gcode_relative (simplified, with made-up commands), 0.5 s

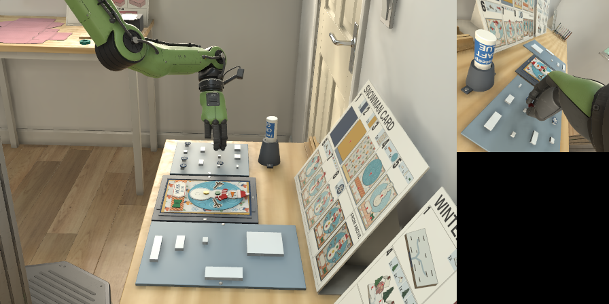R 335 -472 40, 1 -3 -100, -81 -59 1, 5, tips 15 36 124, 24 56 125, 7 56 125, -10 42 57. Base. Camera -719 -1146 645, 76 47 -45, 53 -85 2

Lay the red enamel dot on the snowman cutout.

G91 G1 X3.2 Y0.1 Z-1.4 A-0.3 B0.6 C0.0 S0.0
M100 (base) -11.2 0.2 -1.8
